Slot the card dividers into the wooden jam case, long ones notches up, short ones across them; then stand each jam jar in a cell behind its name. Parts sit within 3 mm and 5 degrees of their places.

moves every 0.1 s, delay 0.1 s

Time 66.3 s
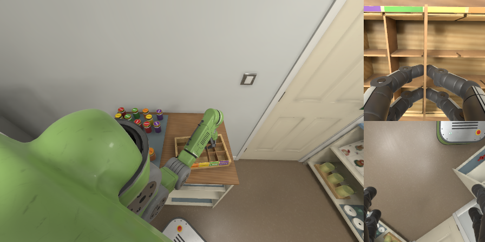C547 R629655235500600500426500567126t518426647i518574647m482574647r482426647e561620213 L540681365500600500400500492000t519507646i518494646m482495646r482507645e496638304 E542547

L499500499
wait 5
L499499498
hold
hold
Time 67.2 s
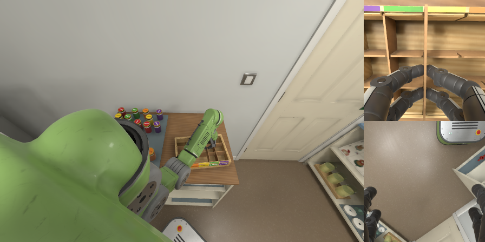C547 R629655235500600500426500567126t518426647i518574647m482574647r482426647e561620213 L540681364500600500400500492000t519507646i518494646m482495646r482507645e496638304 E542547

L499508499
L499516500
L499520500
L499519500
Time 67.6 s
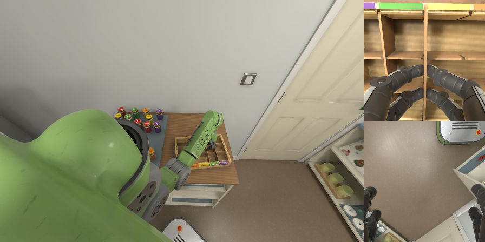C547 R629655235500600500426500567126t518426647i518574647m482574647r482426647e561620213 L540687365500600500400500492000t519507645i518494646m482495646r482507645e495640304 E542547

L498516500
L498512500
L498506499
L498502499t500485492i500522487m500522487r500478488
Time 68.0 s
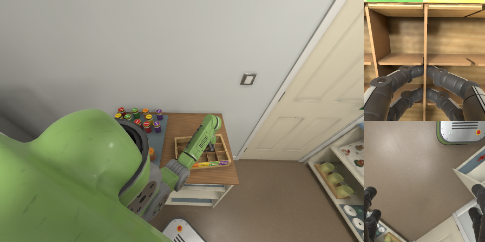C547 R629655235500600500426500567126t518426647i518574647m482574647r482426647e561620213 L540692365500600500400500492000t519507645i518494646m482494646r482507645e495641303 E542547

Lt500495498i500508497m500508497r500492497
Lt500501500i500499500m500499500r500501500
Lt500501500
Lt500502500i500499500m500499500r500502500
Lt500502500i500499500m500499500r500502500
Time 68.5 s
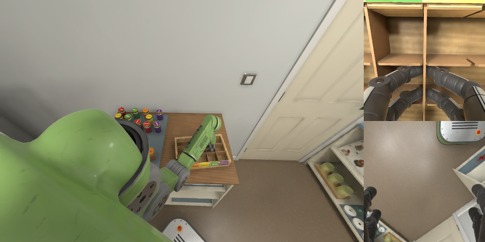C547 R629655235500600500426500567126t518426647i518574647m482574647r482426647e561620213 L540692365500600500400500492001t519508646i518491646m482492646r482509646e495641303 E542547

Lt500505500i500495500m500494500r500505500
Li500494499m500493499
Lt500504501i500495500m500494500r500504501
Lm500498501
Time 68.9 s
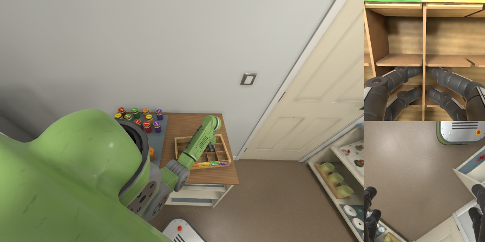C547 R629655235500600500426500567126t518426647i518574647m482574647r482426647e561620213 L540692365500600500400500492011t519513646i518487646m482486646r482513646e495641303 E542547

hold
hold
hold
L499486500
L498471500
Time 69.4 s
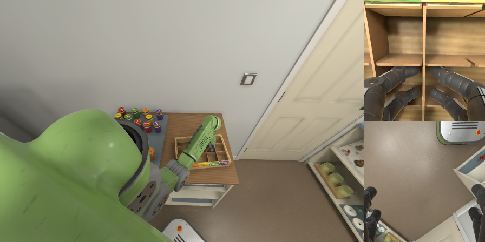C547 R629655235500600500426500567126t518426647i518574647m482574647r482426647e561620213 L540690365500600500400500492014t519515647i518485646m482485647r482515647e495641303 E542547

L493462500500498500500
L484462500500496500500
L468474501500491500500
L454488502500486500500
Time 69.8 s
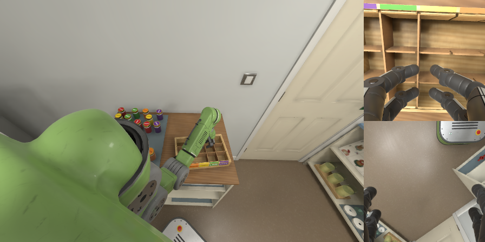C547 R629655235500600500426500567126t518426647i518574647m482574647r482426647e561620213 L533676365501600501401501485014t519515647i518485646m482485647r482515647e492637303 E542547

L447497502499484500500
L445499502499484501500
L445500502499484501500
L445500502500484501500
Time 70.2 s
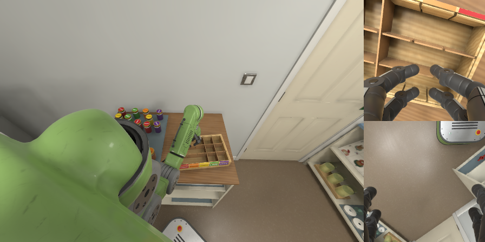C547 R629655235500600500426500567126t518426647i518574647m482574647r482426647e561620213 L511675366501600500407501463014t519515647i518485646m482485647r482515647e483639298 E542547

L445500502500484501500
L445500501500483501500
L446500500500483501500
L445500499500483501500
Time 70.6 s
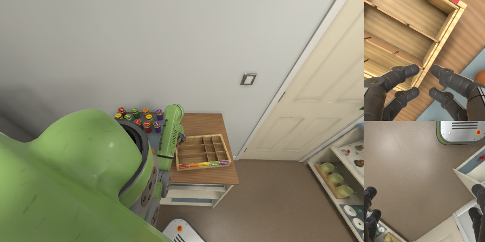C547 R629655235500600500426500567126t518426647i518574647m482574647r482426647e561620213 L488675367501600501419501442014t519515647i518485646m482485647r482515647e477640295 E542547

L445500499500483501500
L446500499499483501500
L446500498499483501500
L446499496500482501500
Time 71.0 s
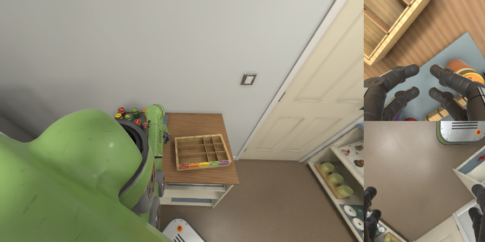C547 R629655235500600500426500567126t518426647i518574647m482574647r482426647e561620213 L465675367501600500436500423014t519515647i518485646m482485647r482515647e472639295 E542547

L446499495500482501500
L447500494500482501500
L447500492500482501500
L448499490500482501500
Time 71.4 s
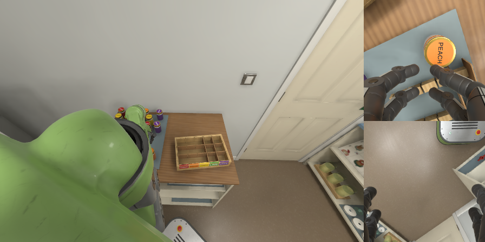C547 R629655235500600500426500567126t518426647i518574647m482574647r482426647e561620213 L442676364501600500459500409014t519515647i518485646m482485647r482515647e466639296 E542547

L450499487500482501500
L453501485500482501500
L457506482500482501500
L463514481500484501500
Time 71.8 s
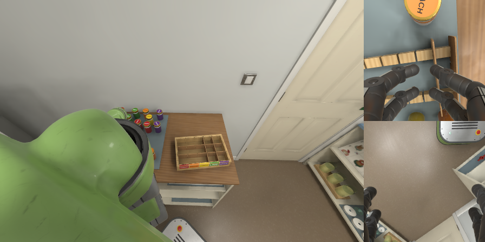C547 R629655235500600500426500567126t518426647i518574647m482574647r482426647e561620213 L422677358500600500484500401014t519515647i518485646m482485647r482515647e460640297 E542547

L476522486500489501500
L489525493500495501500
L497516498
hold
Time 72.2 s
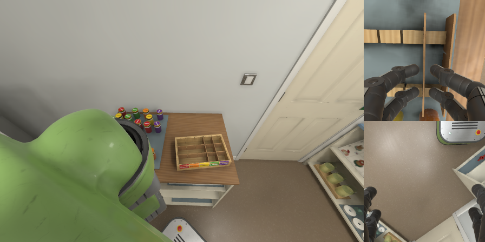C547 R630655235500600500426500567126t518426647i518574647m482574647r482426647e562620213 L416686355500600500495500400014t519515647i518485646m482485647r482515647e459644295 E542547

L501500499
L501500498
hold
L500506499
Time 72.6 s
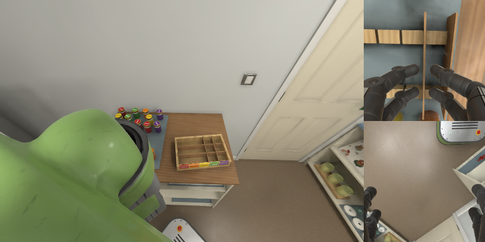C547 R629655235500600500426500567126t518426647i518574647m482574647r482426647e561620213 L416686355499600500494500400014t519515647i518485646m482485647r482515647e459645295 E542547

L499512499t500497500i500502500m500504499r500497500
L499515499t500494500i500504500m500506499r500495500
L500514499i500504500m500506500r500495500
L500509499t500494500i500505500m500505500r500495500
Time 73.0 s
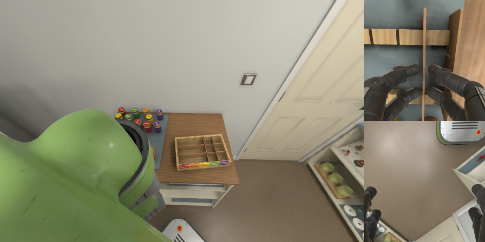C547 R629655235500600500426500567126t518426647i518574647m482574647r482426647e562620213 L415692355500600500494500400006t519510647i518488646m482490647r482511647e460646294 E542547

Lt500495500i500505500m500505500r500495500
L500500498t500499500i500505500m500501500r500495500
Lt500498499i500501500m500502499r500499499
Lt500490495i500512494m500514493r500487493
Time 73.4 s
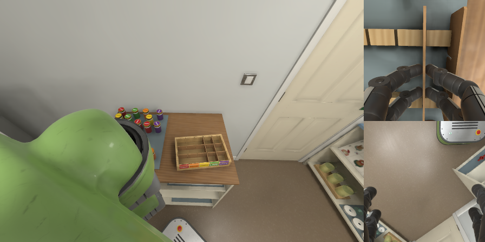C547 R629655235500600500426500567126t518426647i518574647m482574647r482426647e561620213 L415693355499600500494500400001t519508647i518491647m482491647r482508647e460647294 E542547

Lt500482490i500523487m500525486r500476486
L500499500t500477487i500530481m500532480r500469481
L500495500
L500484499r500471482
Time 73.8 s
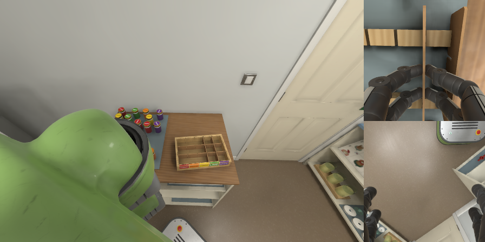C547 R630655235500600500426500567126t518426647i518574647m482574647r482426647e562620213 L416692355500600500494500400000t519505646i518492646m482493646r482506646e460646294 E542547

L500471499
L502458500t500479488
L506451501500502499500
L514451505500506499500
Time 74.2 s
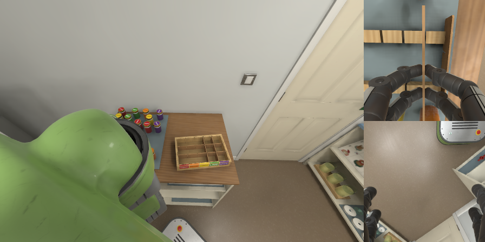C547 R630655235500600500426500567126t518426647i518574647m482574647r482426647e562620213 L417676355499600501493501400000t519505646i518492646m482493646r482506646e459641296 E542547

L524457509500510500500
L536473512499514500500
L545490514499517499500
L548500514500518499500
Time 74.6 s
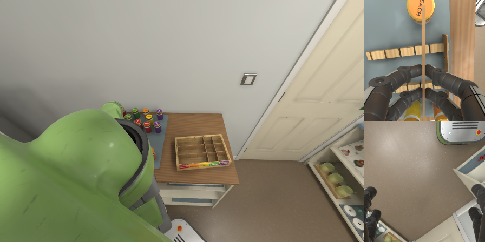C547 R629655235500600500426500567126t518426647i518574647m482574647r482426647e561620213 L431664361499600500474500403000t519505646i518492646m482493646r482506646e463630296 E542547

L548503513500519499500
L548504511500519499500
L548504509500518499500
L549504507500518500500
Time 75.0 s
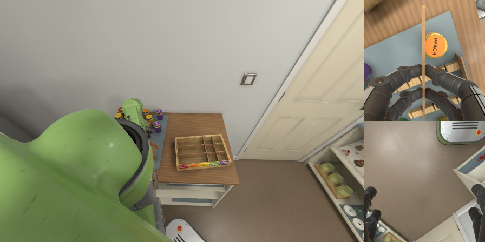C547 R629655235500600500426500567126t518426647i518574647m482574647r482426647e561620213 L452666366499600500449500414000t519505646i518492646m482493646r482506646e469631296 E542547

L549503505500519500500
L549503503501519499500
L549503502501518499500
L549503501500518499500
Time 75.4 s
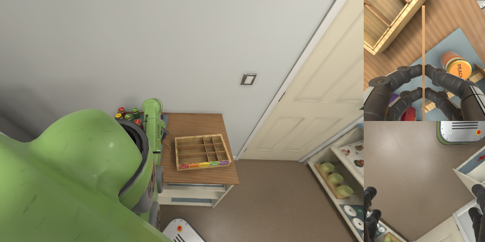C547 R629655235500600500426500567126t518426647i518574647m482574647r482426647e561620213 L473668368499600500427499431000t519505646i518492646m482493646r482506646e474633296 E542547

L549503499500519499500
L549504498500519499500
L550504497500518499500
L550503495500518499500
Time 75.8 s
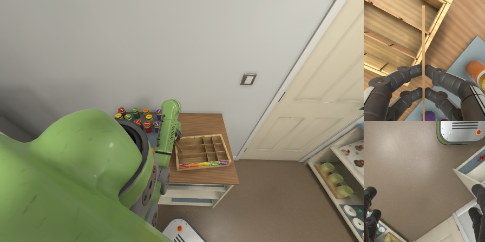C547 R629655235500600500426500567126t518426647i518574647m482574647r482426647e561620213 L495670368499600500411499454000t519505646i518492646m482493646r482506646e479633297 E542547

L550503494500519499500
L550503493500519499500
L548502492500518499500
L541502492500515499500
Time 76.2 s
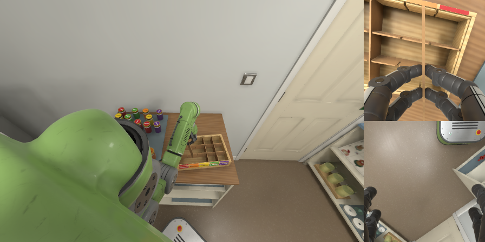C547 R629655235500600500426500567126t518426647i518574647m482574647r482426647e561620213 L516671365499600500402499480000t519505646i518492646m482493646r482506646e485634299 E542547

L531502493500512499500
L516501496
L505499498i500530481
hold
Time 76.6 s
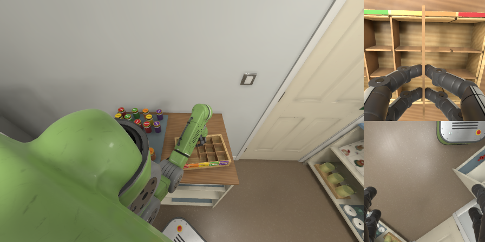C547 R629655235500600500426500567126t518426647i518574647m482574647r482426647e561620213 L525672363499600500400499491000t519505646i518492646m482493646r482506646e488634300 E542547

L499499500500500499500
Le496479494
hold
L499499499
L499500499501500500500
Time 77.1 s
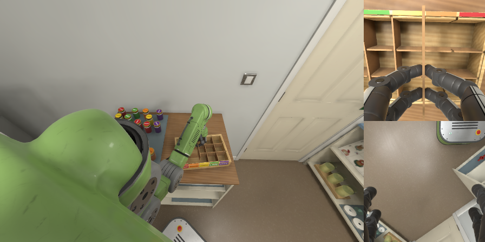C547 R629655235500600500426500567126t518426647i518574647m482574647r482426647e561620213 L525672363500600500400500491000t519505646i518492646m482493646r482506646e488634300 E542547

L499503497503501500500
L499506495505502500500
L499508494506502501500
L500508495505501501500e496507489
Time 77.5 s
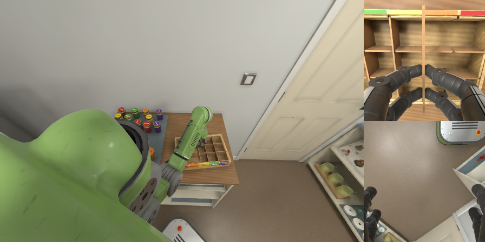C547 R629655235500600500426500567126t518426647i518574647m482574647r482426647e561620213 L525674362499600506400500493000t519505646i518492646m482493646r482506646e487638296 E542547

L500510497e497504493
L500511499501500500500e498503496
L499509501
L499505503
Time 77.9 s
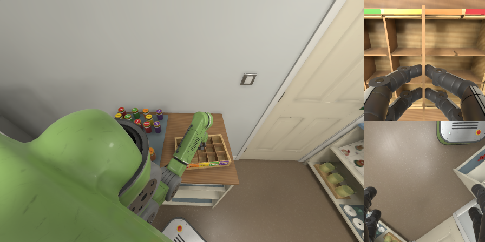C547 R629655235500600500426500567126t518426647i518574647m482574647r482426647e561620213 L525678362499600509400499493000t519505646i518492646m482493646r482506646e486639295 E542547

L498504503498500500500
L498503502497500499500
L499502502496500499500
L499502501496500499500
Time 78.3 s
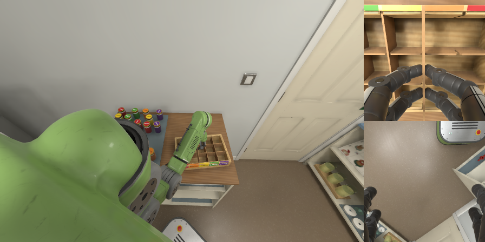C547 R629655235500600500426500567126t518426647i518574647m482574647r482426647e561620213 L525680363499600504400500493000t519505646i518492646m482493646r482506646e487639297 E542547

L499501499497500500500
L499500497498500500500
L500501497498500500500
L499503499
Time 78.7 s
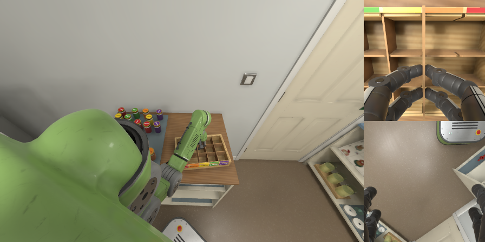C547 R629655235500600500426500567126t518426647i518574647m482574647r482426647e561620213 L525681363500600501400500493000t519505646i518492646m482493646r482506646e487638298 E542547

L499503499
hold
hold
L499508499
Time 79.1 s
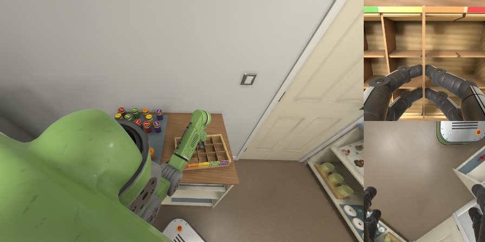C547 R629655235500600500426500567126t518426647i518574647m482574647r482426647e561620213 L525681363500600500400500493000t519505646i518492646m482493646r482506646e487638298 E542547

L499516500
L499520500
L499520500
L499516500
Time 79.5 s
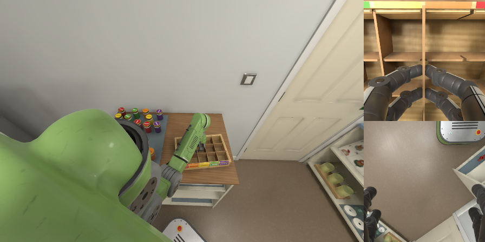C547 R629655235500600500426500567126t518426647i518574647m482574647r482426647e561620213 L525689363499600500400499493000t519505646i518492646m482493646r482506646e487641298 E542547

L499511499
L499506499
Lt500485492i500524487m500524487r500478488
Lt500495498i500509497m500509497r500492497
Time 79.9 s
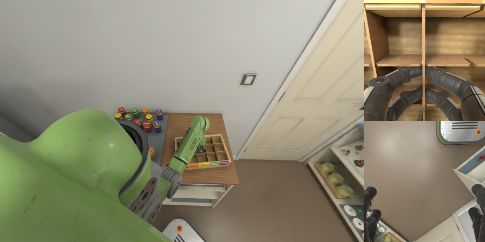C547 R629655235500600500426500567126t518426647i518574647m482574647r482426647e561620213 L525692363500600500400500493000t519505646i518492646m482493646r482506646e487642298 E542547

Lt500501500i500499500m500499500r500501500
Lt500501500m500499500r500501500
Lt500501499i500499499m500498499r500501499
Lt500502500i500498500m500498500r500502500
Lt500506500i500494500m500495500r500505500
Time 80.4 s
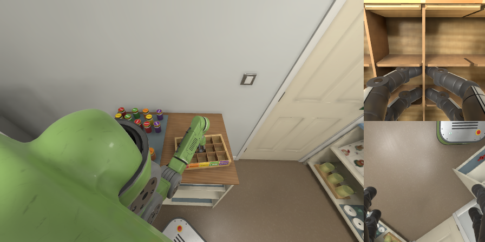C547 R629655235500600500426500567126t518426647i518574647m482574647r482426647e561620213 L525692363499600500400499493002t519508646i518490646m482491646r482508646e487642297 E542547

Lt500507500i500493500m500494500r500506500
Lt500505500i500496500m500496500r500505500
Li500500501
hold
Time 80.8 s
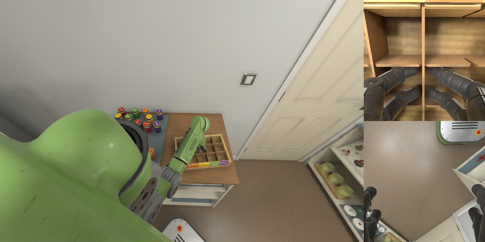C547 R629655235500600500426500567126t518426647i518574647m482574647r482426647e561620213 L525692363499600500400499493014t519514646i518484646m482485646r482514646e487642297 E542547

Li500501500
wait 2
L499485499
L498470500
L494458501501499500500
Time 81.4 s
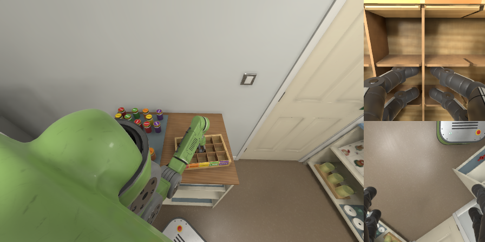C547 R629655235500600500426500567126t518426647i518574647m482574647r482426647e561620213 L525688363500600500400500493013t519515646i518485646m482485646r482515646e487640298 E542547

L487455501500496500500
L471466505500490500500
L455482508499484500500
L446494508499482500500
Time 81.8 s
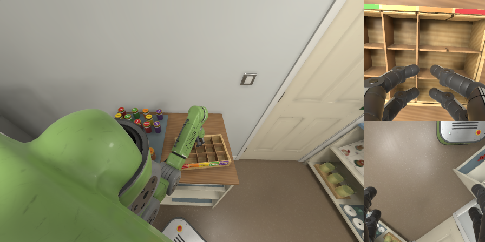C547 R629655235500600500426500567126t518426647i518574647m482574647r482426647e561620213 L516673365500600501401500483013t519515646i518485646m482485646r482515646e484635298 E542547

L445500507499481501500
L445502505500481501500
L446502503500481501500
L447501500500481501500
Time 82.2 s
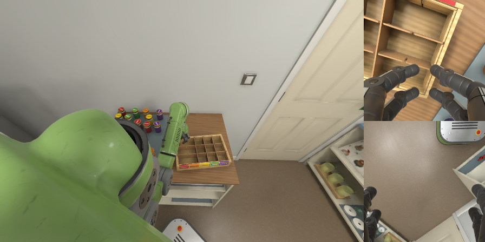C547 R629655235500600500426500567126t518426647i518574647m482574647r482426647e561620213 L493673368500600500410501457013t519515646i518485646m482485646r482515646e478636296 E542547

L448501498500481501500
L449502496500481501500
L449502494500481501500
L449502491500481500500
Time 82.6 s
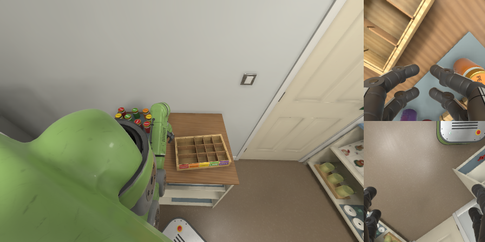C547 R629655235500600500426500567126t518426647i518574647m482574647r482426647e561620213 L471674367500600500426500433013t519515646i518485646m482485646r482515646e472637294 E542547

L450501488500481500500
L451501486500481501500
L452501484500481501500
L452501482500481501500
